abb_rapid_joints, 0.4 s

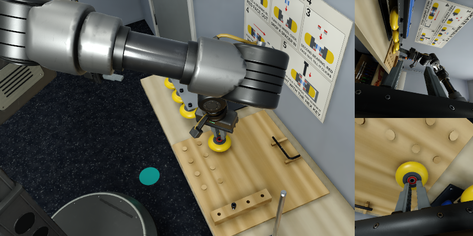R joints 55 65 -102 105 -40 -29 116, 381 -434 791, 17 1 -99, -4 100 0, 13. L joints 16 21 -50 83 -34 25 105, 409 -39 882, 13 -99 0, 0 0 100, 46. Torso joints 840. Camera -185 -747 1605, 52 43 -74, 51 -85 -13
T_ROB_R: MoveAbsJ [55.3,65.5,-101.7,105.4,-40.3,-28.5,116.0], vmax, fine, tool0;
T_ROB_R: g_MoveTo 12.6;
T_ROB_L: MoveAbsJ [16.5,21.5,-49.8,83.5,-34.1,24.6,105.2], vmax, fine, tool0;
T_ROB_L: g_MoveTo 45.8;
Set_torso [839.6];

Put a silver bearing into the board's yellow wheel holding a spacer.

T_ROB_R: MoveAbsJ [54.6,65.0,-101.7,104.4,-39.3,-28.4,115.3], vmax, fine, tool0;
